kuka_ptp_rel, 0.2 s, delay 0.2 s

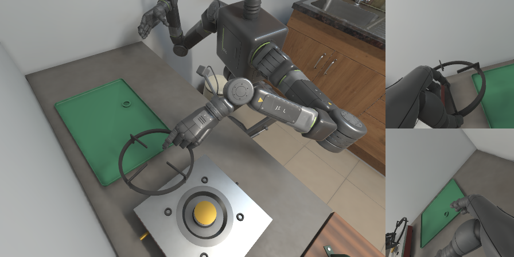R joints 32 30 22 140 79 -90 94, 409 -180 1022, 14 98 -16, 94 -18 -29, 96, tips 15 -12 123, 21 106 124, 4 106 125, -13 107 122, -28 104 102. L joints 132 85 -106 123 59 -64 78, 518 376 978, 38 -20 -90, -85 -47 -25, 40, tips 15 -9 125, 15 -85 126, 6 -45 62, -10 -43 56, -22 -42 51. Torso joints 171. Camera 641 677 1456, -31 -53 -79, -91 40 10

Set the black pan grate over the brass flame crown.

L: PTP_REL {A1 -0.72, A2 2.31, A3 1.02, A4 0.27, A5 -3.13, A6 -4.18, A7 3.34}
L: GRIP(25.1)
